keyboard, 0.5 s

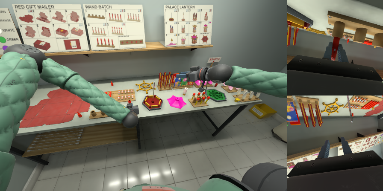R 235 310 547, -57 42 70, -78 0 -63, 36. L -103 532 488, -14 41 90, -99 0 -16, 18. Base. Camera 613, 0 67 75, 100 0 0

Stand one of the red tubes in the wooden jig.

L> r2 w1 z14
